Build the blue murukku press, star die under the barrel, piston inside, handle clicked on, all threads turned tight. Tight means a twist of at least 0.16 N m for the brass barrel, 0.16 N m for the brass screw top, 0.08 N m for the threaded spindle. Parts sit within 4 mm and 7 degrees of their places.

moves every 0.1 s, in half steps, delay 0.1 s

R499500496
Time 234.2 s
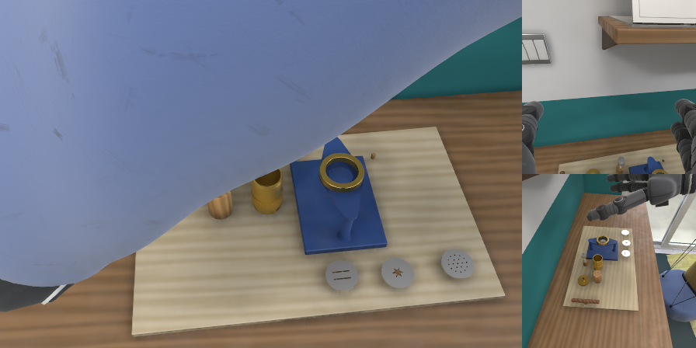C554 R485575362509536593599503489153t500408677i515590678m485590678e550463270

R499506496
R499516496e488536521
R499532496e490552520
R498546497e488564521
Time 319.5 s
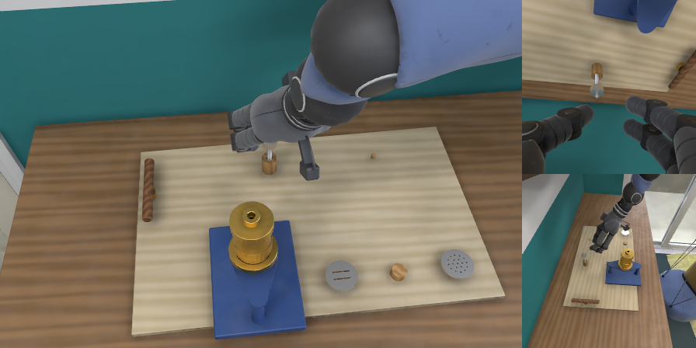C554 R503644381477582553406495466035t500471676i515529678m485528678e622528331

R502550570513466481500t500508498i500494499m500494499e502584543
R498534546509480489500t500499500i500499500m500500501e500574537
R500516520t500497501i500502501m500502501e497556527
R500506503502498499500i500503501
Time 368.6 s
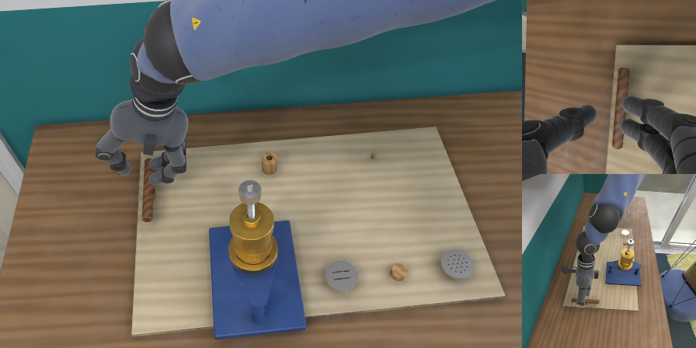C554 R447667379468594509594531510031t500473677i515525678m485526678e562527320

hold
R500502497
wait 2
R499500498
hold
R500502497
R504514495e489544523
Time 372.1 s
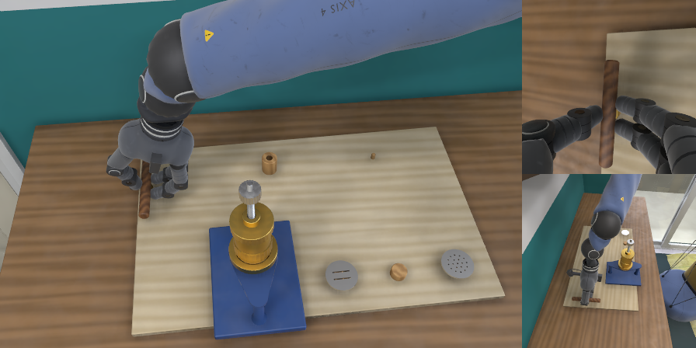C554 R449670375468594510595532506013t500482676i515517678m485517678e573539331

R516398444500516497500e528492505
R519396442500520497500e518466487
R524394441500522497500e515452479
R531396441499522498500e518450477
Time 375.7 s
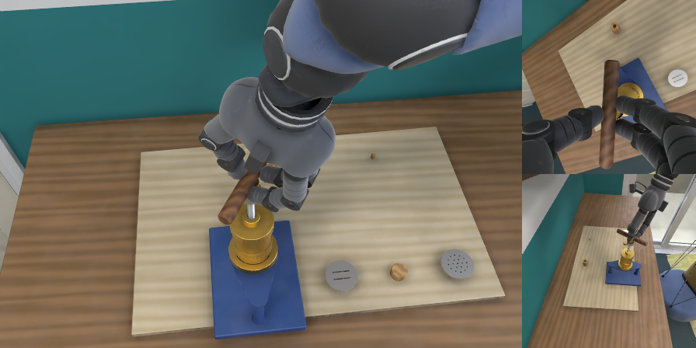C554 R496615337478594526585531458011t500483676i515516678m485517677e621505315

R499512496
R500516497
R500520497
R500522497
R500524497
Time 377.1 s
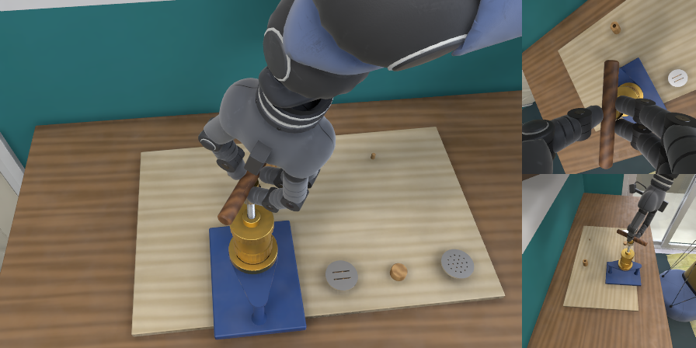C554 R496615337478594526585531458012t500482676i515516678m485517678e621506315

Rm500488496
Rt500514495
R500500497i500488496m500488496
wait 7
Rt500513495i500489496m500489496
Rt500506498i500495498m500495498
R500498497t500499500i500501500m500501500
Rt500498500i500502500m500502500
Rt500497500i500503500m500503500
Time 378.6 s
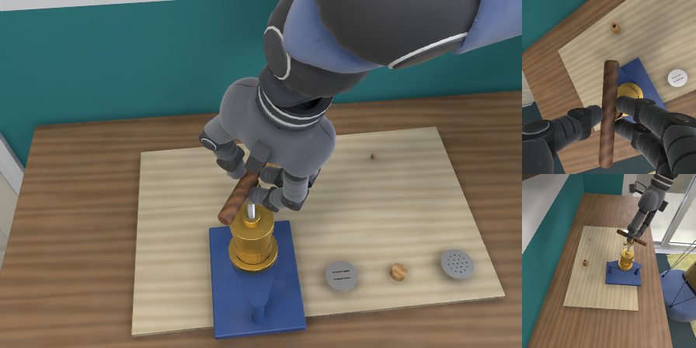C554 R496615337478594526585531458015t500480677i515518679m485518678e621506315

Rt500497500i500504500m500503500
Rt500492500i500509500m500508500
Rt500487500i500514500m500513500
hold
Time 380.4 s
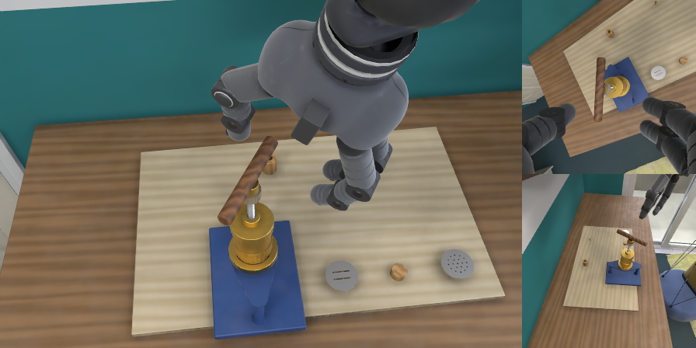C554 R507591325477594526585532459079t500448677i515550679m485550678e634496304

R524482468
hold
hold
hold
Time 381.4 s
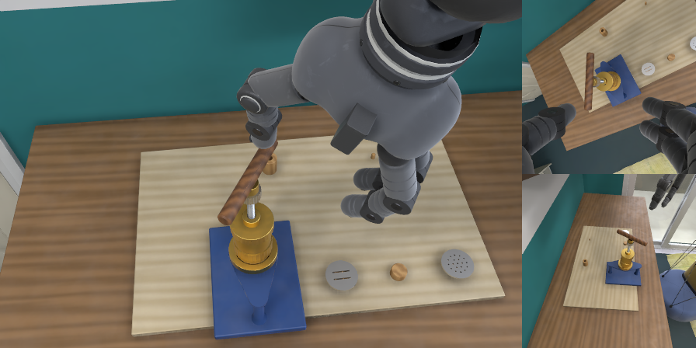C554 R511587320478594526586531459079t500448677i515550679m485550678e640494300

hold
hold
hold
hold
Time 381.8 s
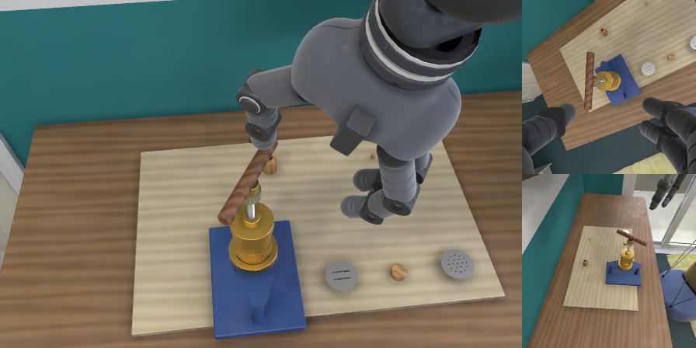C554 R511587320478594526586531459079t500448677i515550679m485550678e640494300

hold
hold
hold
hold
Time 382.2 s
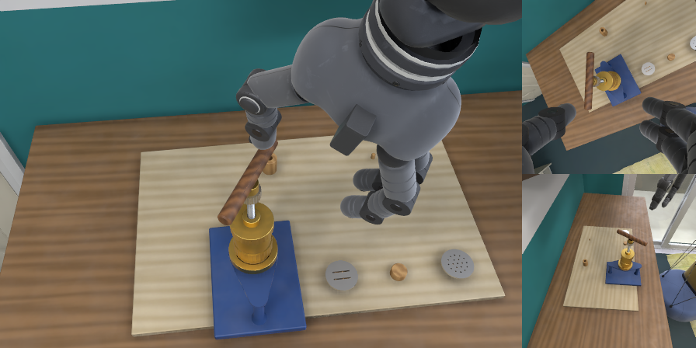C554 R511587320478594526586531459079t500448677i515550679m485550678e640494300

done
